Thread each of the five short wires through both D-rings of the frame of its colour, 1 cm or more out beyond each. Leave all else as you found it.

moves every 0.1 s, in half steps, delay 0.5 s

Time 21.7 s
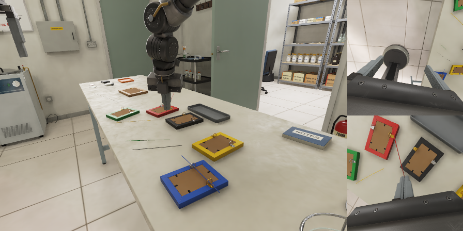C522 R492556411499596529599506485000e533461355 L406503349500600500593500536110e367405302

R533498513514450478500
R527500509511458481500
R521504506508470485500e517510485
R512502506506480490500e514512491
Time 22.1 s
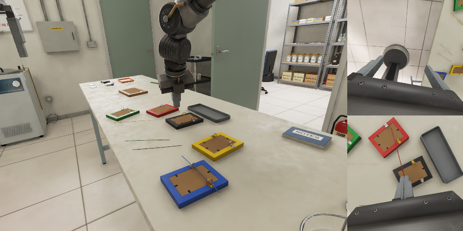C522 R501555415498592538595490529000e540462350 L406503349500600500593500536110e367405302

Re508510494
hold
R500500500500500500500
hold
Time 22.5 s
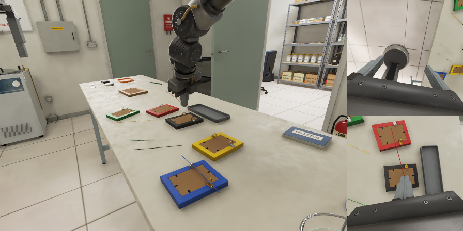C522 R507555417497589546577473558000e545463345 L406503349500600500593500536110e367405302

hold
hold
hold
R504506505495498494500
R509512509488498488500
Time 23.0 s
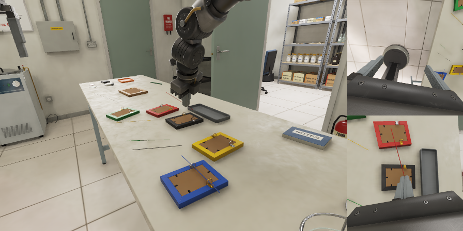C522 R509556418497588547572469562000e547465344 L406503349500600500593500536110e367405302

R513518514482498482500
R517520516481498478500
R520522519478498477500
R521522521478498477500
R519524522481498478500
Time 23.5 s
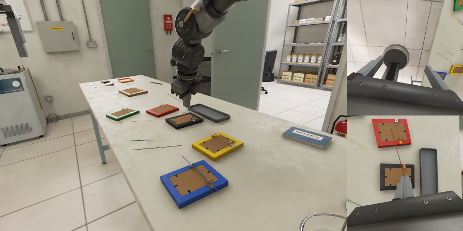C522 R510557418499589545571469563000e546465344 L406503349500600500593500536110e367405302

R515524522482498482500e433526537 Le500498500
R507518519488500490500
R499514516496500495500
R492506515
